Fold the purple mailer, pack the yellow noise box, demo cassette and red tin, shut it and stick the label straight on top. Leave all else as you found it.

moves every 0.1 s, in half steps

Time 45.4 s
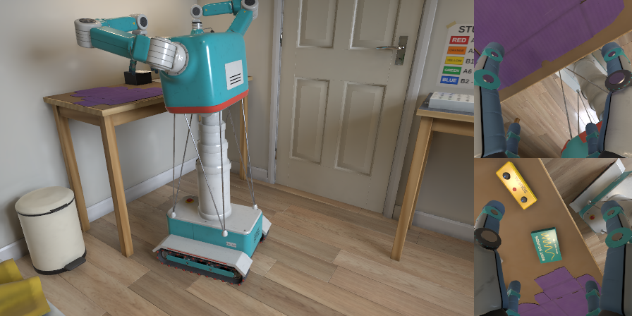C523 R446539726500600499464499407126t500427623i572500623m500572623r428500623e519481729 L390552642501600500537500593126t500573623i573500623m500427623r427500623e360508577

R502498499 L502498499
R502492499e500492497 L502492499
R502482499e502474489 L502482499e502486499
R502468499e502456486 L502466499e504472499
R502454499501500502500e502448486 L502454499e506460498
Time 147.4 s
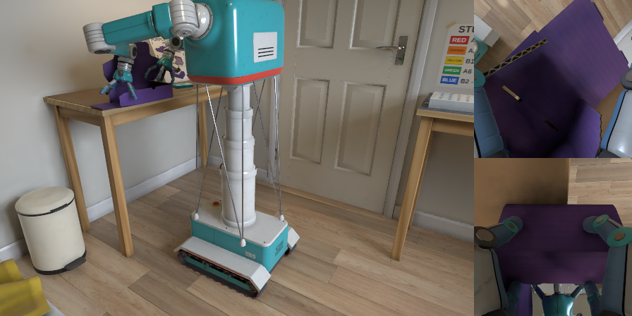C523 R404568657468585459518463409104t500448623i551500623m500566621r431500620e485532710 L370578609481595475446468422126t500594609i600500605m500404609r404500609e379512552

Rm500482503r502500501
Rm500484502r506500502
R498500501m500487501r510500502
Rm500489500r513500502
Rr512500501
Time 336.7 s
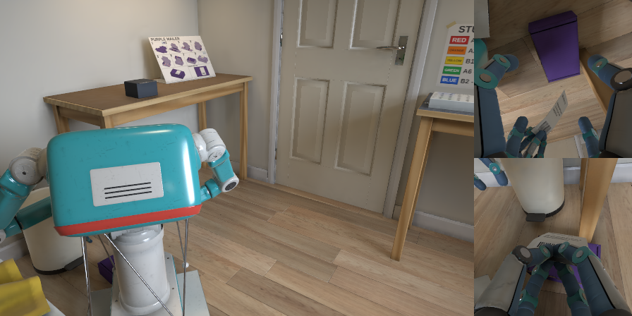C523 R383711560419548534559571539000t500493623i507500623m500506624r495500622e487660571 L348707543518594529403512520100t500557623i557500623m500444623r443500623e290661473

Rt498512493e502508499 L500504500501500502500e514518489
R500500500t498512493 Le510510493
Rt498512493
Rt498512493
Rt498512493
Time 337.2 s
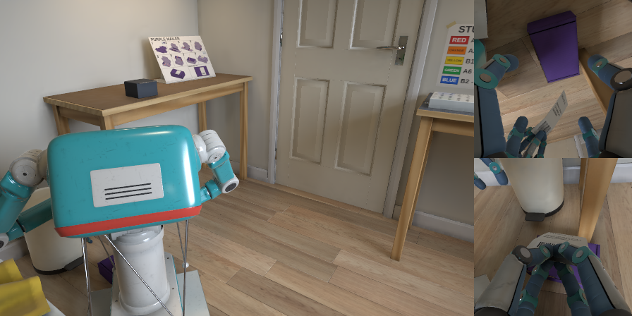C523 R383711560419549534559571539000t500493623i507500623m500506624r495500622e487661571 L347707543517594530403512520100t500557623i557500623m500444623r443500623e292664472

Rt498512493 Lt500498500r501500500
R495506504t498512493 L500506503499498498500t500489500i491500500m500509500r509500500
R489518508t498512493 L500520510498492497500t500487500i489500500m500511500r512500500
R482532516t498512493 L502538519496484495500i489500500m500511500r512500500
R477546522t498512493 L502554526498478494500t500495500i489500500m500512500r512500500
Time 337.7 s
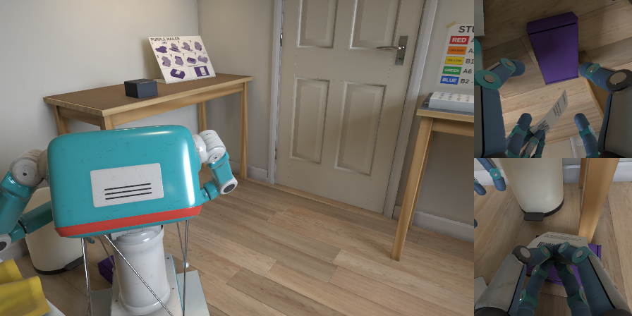C523 R380716562419549534559571539000t500493623i507500623m500506624r495500622e485662570 L348712545518594529402514514079t500545623i547500623m500453623r454500623e295666472

R472554526499500498500t498512493 L500562530497476492500t500497500i488500500m500512500r512500500
R470556527t498512493 L500564530494474492500t500497500i488500500m500512500r512500500
R470558527499500498500t498512493 L498564531495474494500t500492500i488500500m500512500r512500500
R474560525t498512493 L498566531497474492500t500488500i487500500m500512500r512500500e534520515
R476562521t498512493 L500566530497474492500t500488500i494500500m500506500r505500500
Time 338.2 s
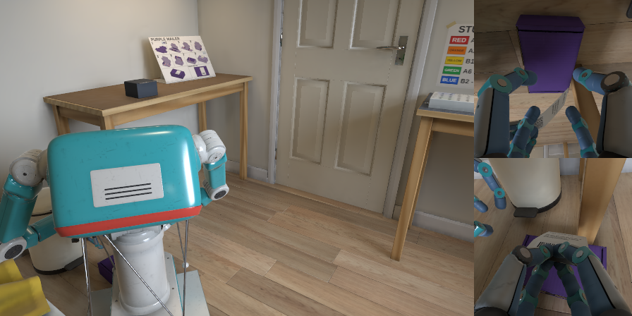C523 R372732569420550534560570538000t500493623i507500623m500506624r495500622e476667565 L347730554517594529403521489053t500536623i531500624m500470624r470500623e304672475

R477562520t498512493 L502564529494474492500t500488500i494500500m500505500r505500500
R482554516t498512493 L502554526495478494500t500494498i490500497m500510497r510500497
R487540512t498512493 L500540520498484494500t500483492i473500487m500527487r527500487
R493522508t498512493 L498522511500490497500t500494498i492500497m500508497r507500497
Rt498512493 Lt500502502i507500503m500492503r492500503
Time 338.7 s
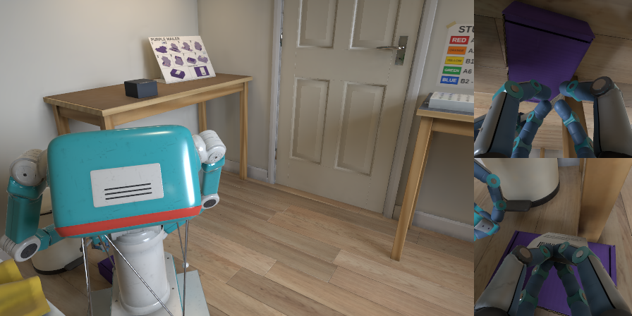C523 R368745573420549534560571538000t500493623i507500623m500506624r495500622e467672556 L347743560518594529408526472014t500517619i510500617m500490617r490500617e312676479

R500498500t498512493
Rt498512493 L500498500i510500504
Rt498512493
Rt498512493
Rt498512493
R500498500t498512493
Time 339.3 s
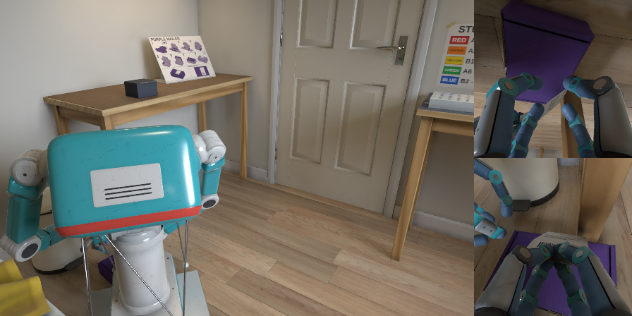C523 R368745573420549534560571538000t500493623i507500623m500506624r495500622e466672556 L347744560517594530408526472036t500525623i524500623m500475623r475500623e313676479

R502502499499500498500t498512493
R505506496t498512493
R506510495t498512493
R507516492t498512493
R507518492499502498500t498512493
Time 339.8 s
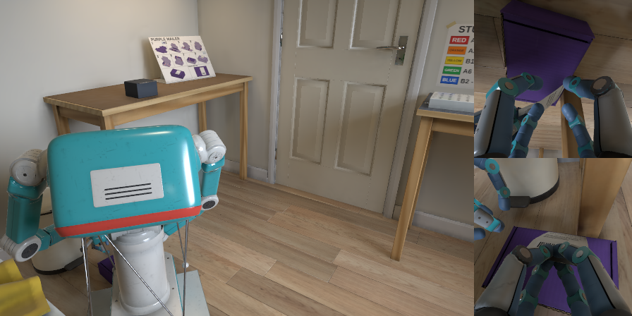C523 R369748572420550533560570538000t500493623i507500623m500506624r495500622e466673554 L347744560517594529408526472036t500525623i524500623m500475623r475500623e313676479

R507518492t498512493
R507518492498500497500t498512493
R511518492t498512493
R513516490496500495500t498512493
R512516489496500495500t498512493
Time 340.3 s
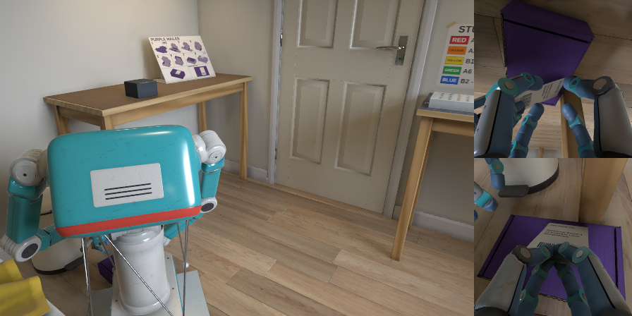C523 R372753570422553533562569536000t500493623i507500623m500506624r495500622e465674551 L347744560517594529408526472036t500525623i524500623m500475623r475500623e312676479

R510518490496500495500t498512493
R508520491495500496500t498512493
R508518494496500495500t498512493
R506518495496500495500t498512493
R503514498496500495500t498512493
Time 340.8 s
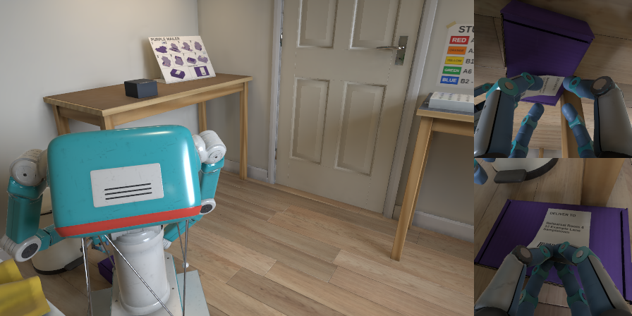C523 R374759568424557530565568534000t500493623i507500623m500506624r495500622e463674549 L347744560517594529408526472036t500525623i524500623m500475623r475500623e312676479

R502508499t498512493
R500502500t498512493
Rt498512493
R500498500t498512493
Rt498512493
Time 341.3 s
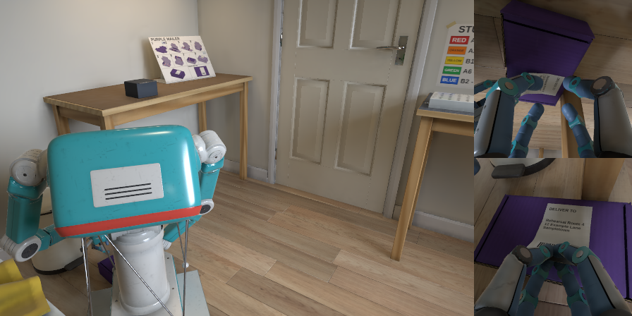C523 R374761568425559530566568533000t500493623i507500623m500506624r495500622e461674548 L347744560517594529408526472036t500525623i524500623m500475623r475500623e312676479

Rt498512493
Rt498512493 L502498503
Rt498512493 L512506516
Rt498512493 L524516532
Rt498512493 L537526550499500498500
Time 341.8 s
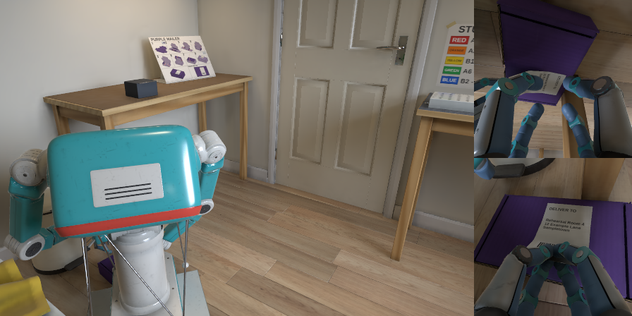C523 R374761568425559530566568533000t500493623i507500623m500506624r495500622e461674548 L350746563517594530408526472036t500525623i524500623m500475623r475500623e315677483

Rt498512493 L544534562
Rt498512493 L546538565
Rt498512493 L544544559
Rt498512493 L538552547
Rt498512493 L528556531500500500500e539482568
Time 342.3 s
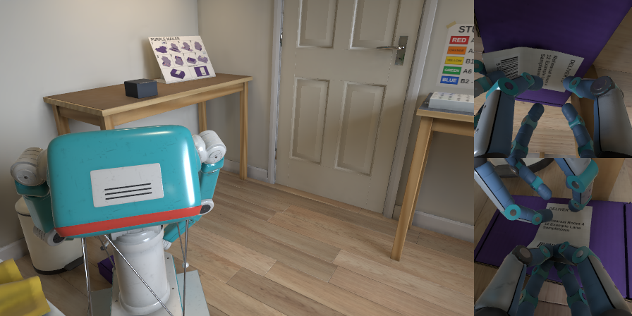C523 R374761568425559530566568533000t500493623i507500623m500506624r495500622e461674548 L361758579518594529408526472036t500525623i524500623m500475623r475500623e329677502

Rt498512493 L515548516e521482554
Rt498512493 L502532506e515488534
Rt498512493 L499518498
Rt498512493 L499514496i503500501
Rt498512493 Lt500503502i505500502
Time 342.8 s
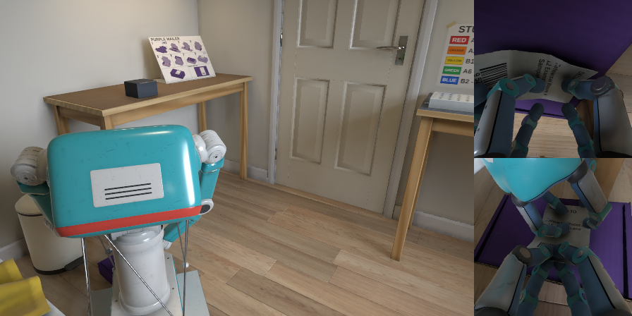C523 R374761568425559530566568533000t500493623i507500623m500506624r495500622e461674548 L363765582517594529408526472033t500522621i521500622m500475623r476500623e333674510

Rt498512493 Lt500505503i506500502
Rt498512493
Rt498512493 Lt500506504i507500503
Rt498509495i488500493m500484490r515500490 Lt500507504i508500503r498500501
R500496500498500497500t500503499i496500499m500495498r505500498 Lt500508504i509500503
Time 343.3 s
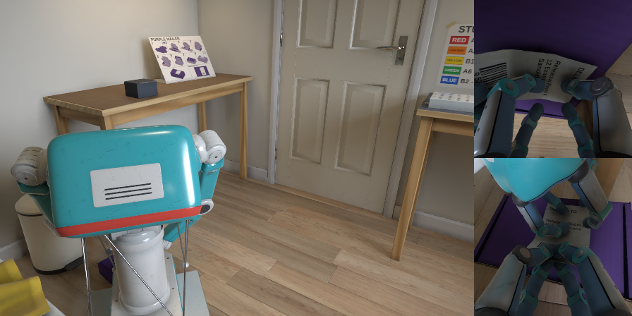C523 R374761568425559530566568533000t500493623i507500623m500506624r495500622e461674548 L363765582517594529408525472032t500521621i521500622m500475623r476500623e333674511

R500494500495500496500t500499500i501500500m500501500r499500500 Lt500509504i510500503
R500494500494500495500t500498500i502500500m500502500r498500500 Lt500510504
R497494500494500492500t500497499i503500499m500503499r497500499 Lt500511504i511500503
R497494500492500489500t500496499i504500499m500504499r495500500 Lt500512505i512500504
R497492500489500488500t500487499i513500499m500512499r484500500 Li513500504
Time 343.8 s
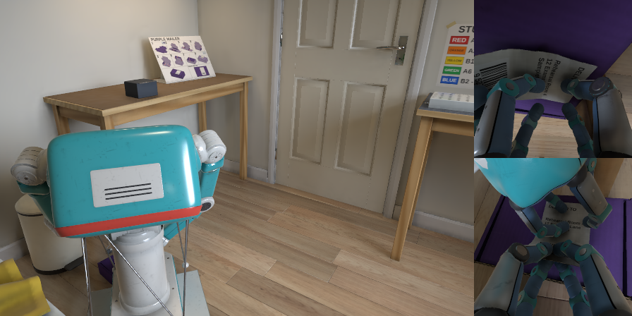C523 R374760568429565527571565529008t500489623i510500623m500510624r492500622e461672552 L363765582517594529408525471033t500521622i521500622m500475623r475500624e333674511

R500494497488500487500t500489500i512500500m500512499r481500501 Lt500513505i514500504r498500500
R502496496486500485500r480500501 Lt500514505
R504496489483498488500r482500501 Lt500515505i515500504
R508498484482496489500m500502500r484500501 Lt500516505i516500504
R513498480484494492500r486500501 Li515500504r499500500
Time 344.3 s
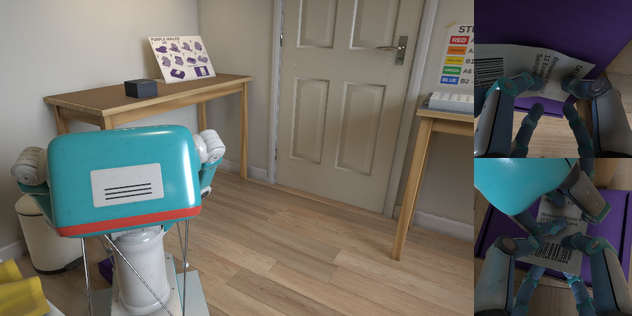C523 R375761568438576518578559522030t500478623i522500623m500522623r478500622e456665563 L364764582518594529408526471033t500522623i524500623m500475623r474500624e333674511

R518498477486494495500r488500501 Lt500516504r501500500
R523494480490494500500r490500502 Lt500517504i512500503
R529488488491494502500r493500501 Lt500517504
R542476516491494504500r505500501 Lt500517504i508500503
R552466536488492507500r510500500 Lt500518503i507500502
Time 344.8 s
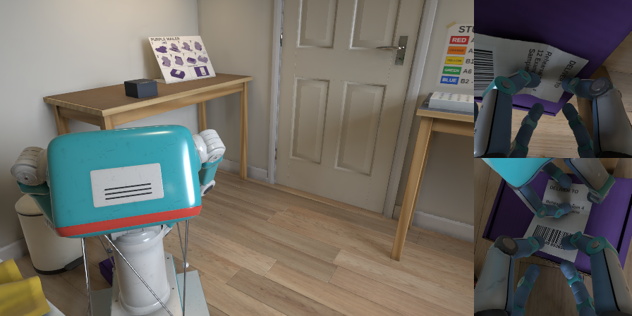C523 R382758565437577507577561520030t500478623i522500623m500522623r468500623e463662569 L364764583518594529408527472034t500523623i528500624m500475623r475500624e333674511

R560458550486490508500r510500500
R559458548484488509500 Li506500502
R550464540488490507500 Li505500502
R537474530491494504500 Li504500502
R518486517494496502500 Lt500516504i503500502
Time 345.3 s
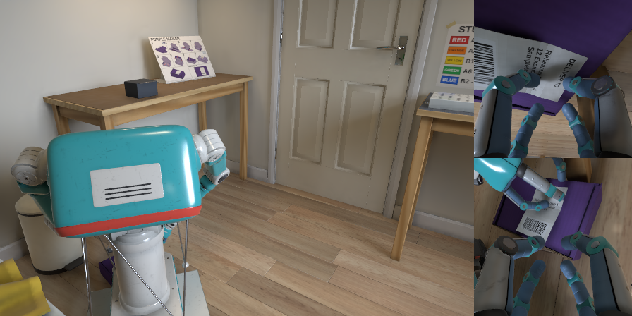C523 R395749576432573493571568519030t500478623i522500623m500522623r478500623e478654579 L364764583518594529408527472036t500524622i529500624m500475623r475500624e333674511

hold
Li502500502
Li501500502
Li500500502
Lt500515504
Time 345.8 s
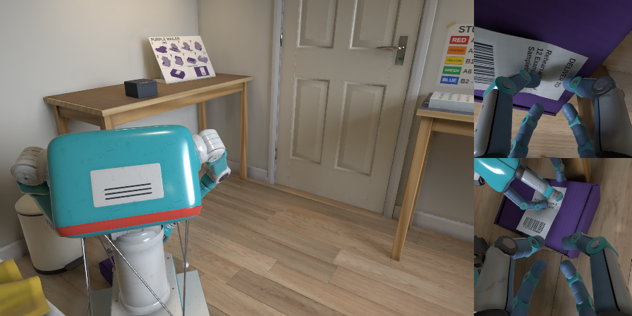C523 R396749577432573492571568519030t500478623i522500623m500522623r478500623e478653580 L364764583518594529408527472036t500524622i528500624m500475623r475500624e333674511

R500500500 Li499500501
R500502500
Lt500514504
Li498500500
hold
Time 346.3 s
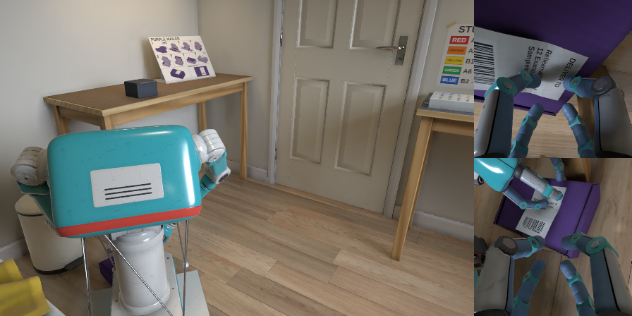C523 R396749577432573492571568519030t500478623i522500623m500522623r478500623e478653579 L364764583518594529408527472036t500524623i527500624m500475623r475500624e333674511

Li498500500
Lt500514504i498500500
hold
L493508488497502502500
L492494483492508506500i500500499
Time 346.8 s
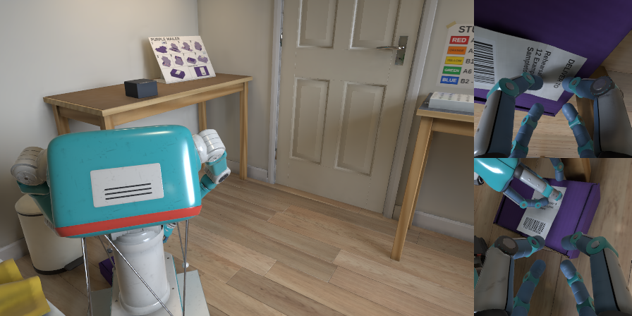C523 R396749577432573492571568519030t500478623i522500623m500522623r478500623e478653579 L364764582517594529407526472035t500524623i524500624m500475623r475500624e333674511

L499478476484516509500e474494505
L512466469481522512500t500510502e469488516
L528466464480526513500t500496499e481486522
L536480455478526514500t500489497e504490522
L536496458480522513500t500489497e522494519
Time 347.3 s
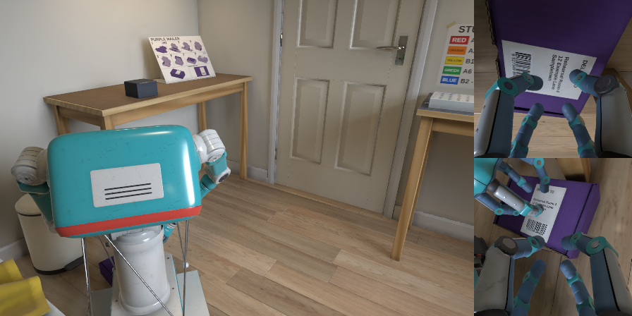C523 R396749577432573492571568519030t500478623i522500623m500522623r478500623e478653580 L368758573510599509401511488043t500532625i524500623m500475623r475500624e328672514

L530508470484516509500e531492522
L518522481488508507500e532490526
L508530491492502506500e538488527
L503530498494500505500
L503522498495500504500
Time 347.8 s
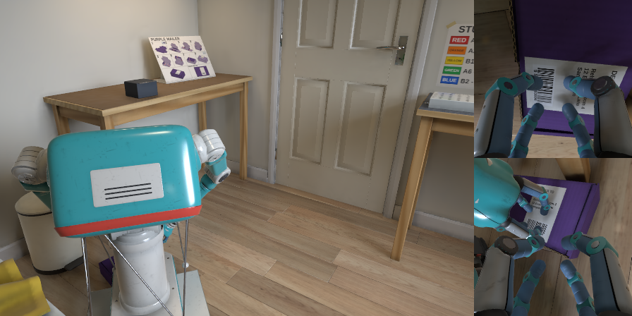C523 R396749577432573492571568519030t500478623i522500623m500522623r478500623e478653580 L373764569504600498400504494037t500525623i524500623m500475623r475500624e337669521

L502512499
L500504497
hold
hold
L499486496500500497500t500505500i506500500m500495500r493500500
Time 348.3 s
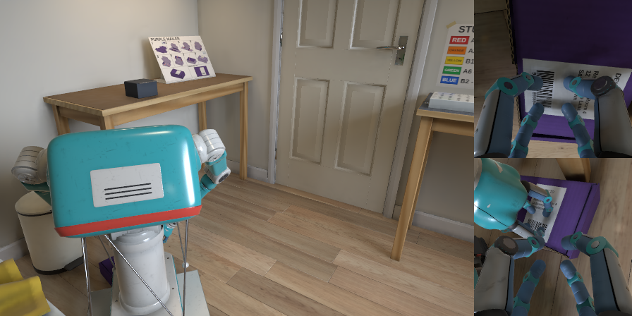C523 R396749577432573492571568519030t500478623i522500623m500522623r478500623e478653579 L373766569503600497400503494037t500525623i524500623m500475623r476500623e340669522

L495466494504500495500t500516500i514500500m500486500r483500500
L484442492510500493500i514500500m500486500
L475428486512500489500t500509500r490500500
L463426478516498485500i505500500
L456432471518498484500
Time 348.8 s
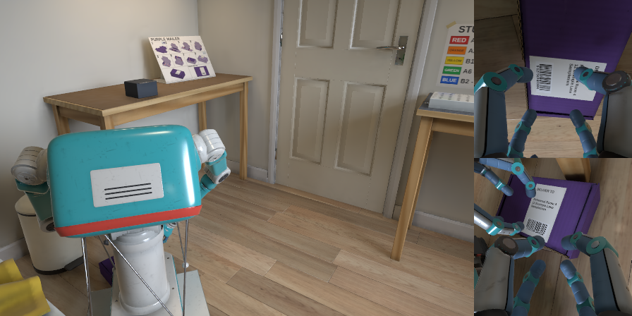C523 R396749577432573492571568519030t500478623i522500623m500522623r478500623e478653579 L368752566511599506401511495065t500540623i539500623m500461623r460500623e319671511

L460446473516500485500
L472462483512500489500
L486480491505500494500
hold
hold
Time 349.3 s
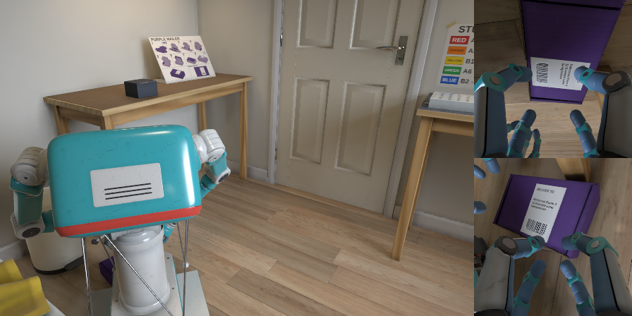C523 R396749577432573492571568519030t500478623i522500623m500522623r478500623e478653579 L362743562519597515402520496066t500540623i539500623m500461623r460500623e307669502

hold
hold
hold
R503496500 B500500501
R504496499 L499498498 B500500503
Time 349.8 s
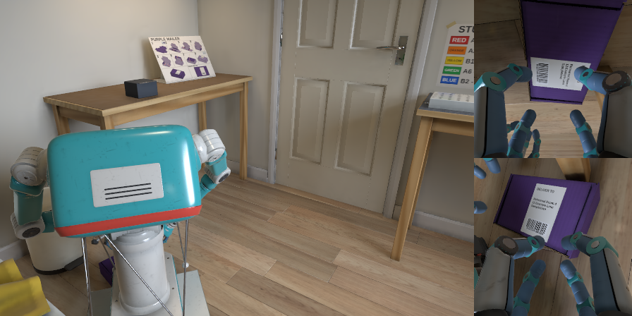C523 R396749577432573492571568519030t500478623i522500623m500522623r478500623e478653580 L362743562519597515402520496066t500540623i539500623m500461623r460500623e307669502

R504498499500502500500 L496498498500498500500 B500500506
R504498499 L492498496 B500500510
R506496501 L491496494500498500500 B500500513
R507498500500502500500 L490496493500496500500 B500501515
R512498499500504500500 L492496493 B500501516
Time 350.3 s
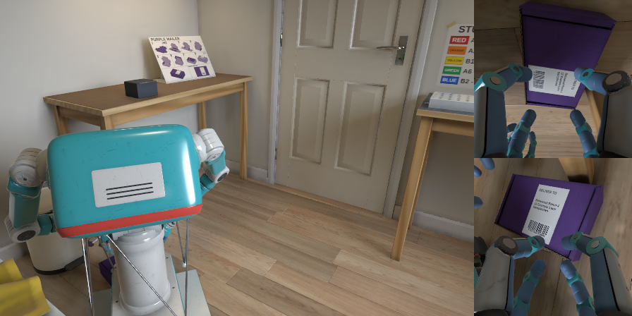C523 R394749577432573490570568520030t500478623i522500623m500522623r478500623e476653581 L357743558518597516403520489066t500540623i539500623m500461623r460500623e305669497

R517498502501506502500 L494498495 B500502517
R521498504501506502500 L492498496 B500503519
R521498502500506500500 L492498496500498500500 B500504520
R524496502500508500500 L492498496 B500504521
R525498504500508500500 L494498495 B500505522
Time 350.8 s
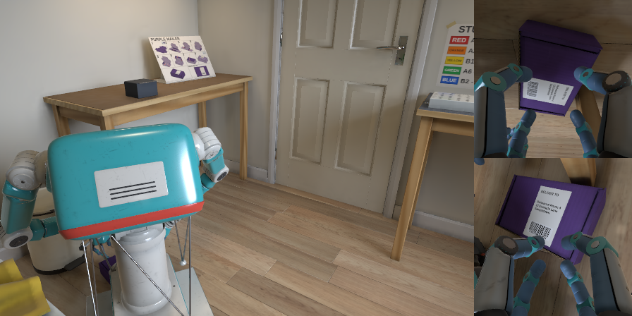C523 R393749577432573490570568521030t500478623i522500623m500522623r478500623e476654585 L350743553517597517404520481066t500540623i539500623m500461623r460500623e303669487

R527498502500508500500 L495496496 B500506523
R528496504500508500500 L495496496 B500507523
R530498503500508500500 L495498496 B499508522
R531498504500510500500 B498510522
R532498503500510500500 L496496498 B498511524
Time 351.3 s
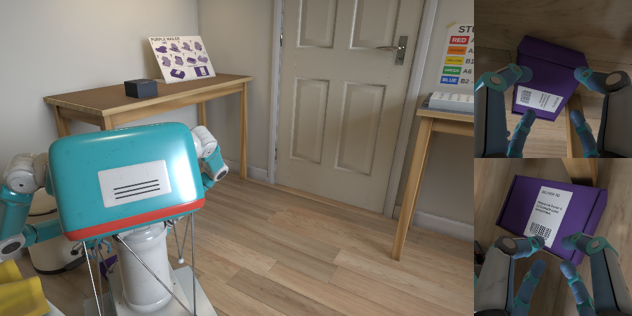C523 R392749577432573489570568521030t500478623i522500623m500522623r478500623e475655589 L342743547515597519406520473066t500540623i539500623m500461623r460500623e302669477

R528496504500508500500 L494496495 B498512524
R528498501500508500500 L495498496 B498513522
R531496504500510500500 L497498500 B498514521
R530498503500510500500 L497498500 B497515521
R530498503500508500500 B497516519
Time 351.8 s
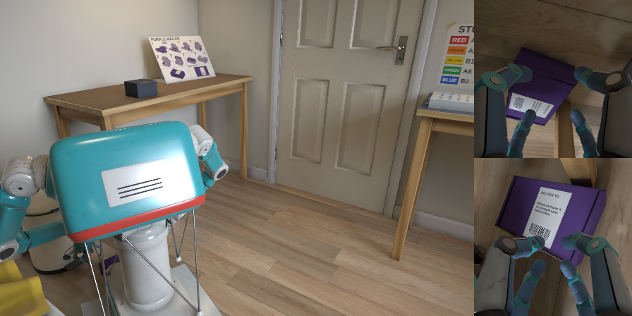C523 R393749577432573490570568521030t500478623i522500623m500522623r478500623e475655593 L336743541514597520408520466066t500540623i539500623m500461623r460500623e302668468

R526496501501506502500 L499496498 B497517520
R520498503501506502500 B497518517
R524498502500508500500 L500496503501502502500 B497518514
R522496503500508500500 B497519513
R520498503500506500500 L502498503500502500500 B497520510
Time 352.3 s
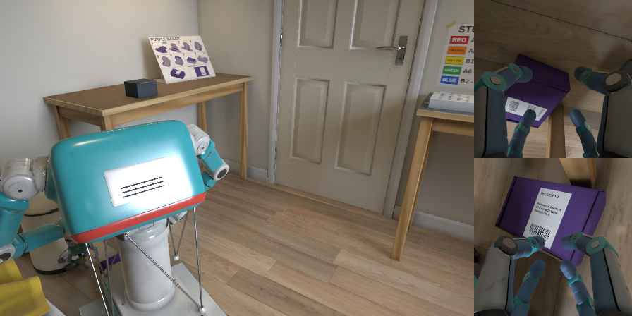C523 R393749577432573490570568521030t500478623i522500623m500522623r478500623e476656594 L332743537512597521410520461066t500540623i539500623m500461623r460500623e303668462

R517498500500504500500 L504498505 B497520507
R513496500500504500500 L504498505500502500500 B496521505
R512498499500504500500 L502496503 B496521503
R508498501 L502496503500502500500
L502498503
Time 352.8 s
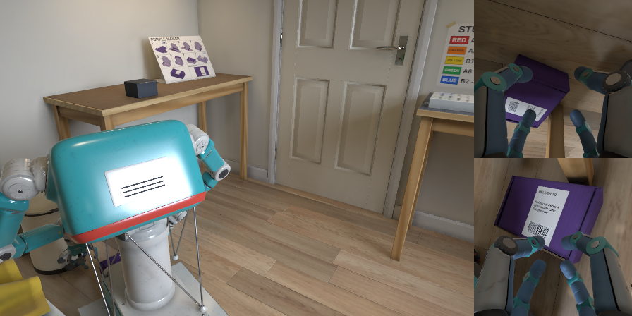C523 R394749578432573491570568520030t500478623i522500623m500522623r478500623e478656594 L332743537512597521410520461066t500540623i539500623m500461623r460500623e303668461

R506496501500502500500 L505498504500502500500
R504498499
Re508506491 L501496502
hold
hold
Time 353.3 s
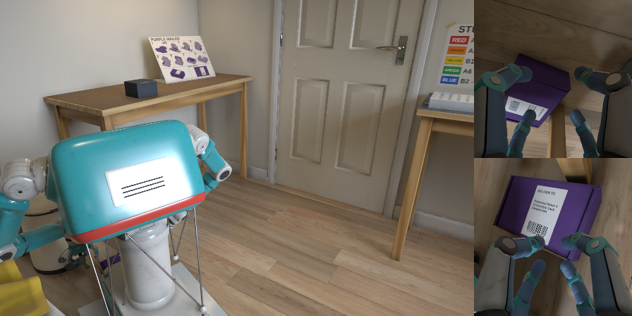C523 R395749578432573492571568519030t500478623i522500623m500522623r478500623e479657593 L333743538513597520410520462066t500540623i539500623m500461623r460500623e304668462

R500496500
hold
hold
R500506517497504492500t500493500i507500500m500507500r493500500 L500512500503510500500 B500500500
R499516538494508482500t500485500i515500500m500515500r485500500 L500528500506520501500
R498528561490512470500t500484500i517500500m500517500r483500500 L500548503510532503500
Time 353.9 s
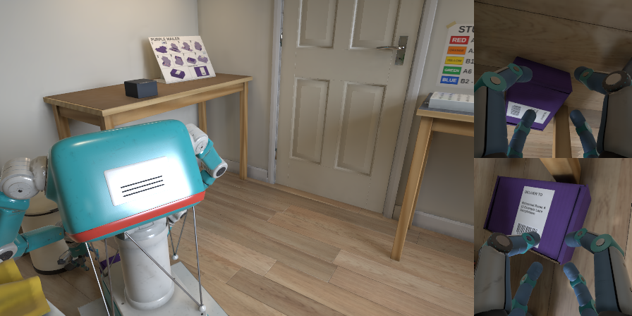C523 R395752583439578492577562514049t500468623i530500623m500530623r470500624e474655597 L332748539514597521406520472066t500540623i539500623m500461623r460500623e303668464

R498532577490514463500t500489500 L504560499514542502500
R497540582490516460500 L503570500514542502500
R495542574494516465500 L503570500512538503500
R493550548498510477500 L506568505508526501500
R492560519499504488500 L507568510504512502500
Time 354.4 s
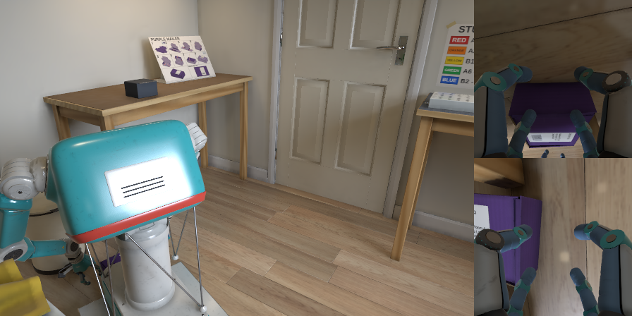C523 R394766599462592491592538501066t500461623i540500623m500540623r460500624e442647603 L334767539520594526402520504066t500540623i539500623m500461623r460500623e308670470

R492558496499502496500 L511560512501504502500
R492548489 L512548513
R490528487 L514528512
R488510487 L514510512
R486500488 L512500513
